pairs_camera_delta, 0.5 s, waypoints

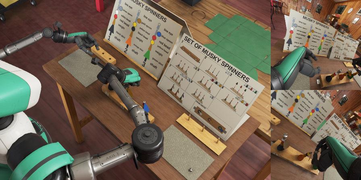R -26 -17 1289, 6 58 81, 72 -59 37, 1, tips 18 35 106, 18 57 108, 6 45 62, -10 43 56, -22 42 51. L -195 -187 1398, 67 73 8, -62 62 -47, 14, tips 15 -27 124, 15 -68 126, 6 -43 74, -10 -40 66, -21 -39 60. Base. Camera 1181, 1 -60 -80

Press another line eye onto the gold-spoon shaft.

R: position x=-4 y=-1 z=+4 rotation rx=+0.2 ry=-0.1 rz=+0.0 grip=-1 thumb thumb_x=+0 thumb_y=+5 thumb_z=-2 index index_x=+1 index_y=-5 index_z=-3 middle middle_x=+0 middle_y=-1 middle_z=+1 ring ring_x=+0 ring_y=+0 ring_z=+0 little little_x=+1 little_y=-1 little_z=+1 | L: position x=+0 y=+0 z=+0 grip=-1 thumb thumb_x=+0 thumb_y=+0 thumb_z=+0 index index_x=+0 index_y=+1 index_z=+0 middle middle_x=+0 middle_y=+0 middle_z=+0 ring ring_x=+0 ring_y=+0 ring_z=+0 little little_x=+0 little_y=+0 little_z=+0 | base forward=+0 left=+0 turn_left=+0.0
